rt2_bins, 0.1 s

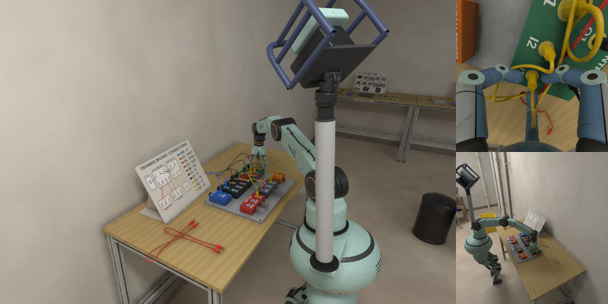R 487 -473 881, 0 0 -100, 100 -9 0, 30, tips 0 -23 133, 20 12 133, -20 12 133. Base. Camera -208 976 1661, 49 -78 -39, -85 -53 0

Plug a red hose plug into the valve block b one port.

0 128 128 130 128 129 114 201 128 128 128 128 128 128 128 128 128 128 128 128
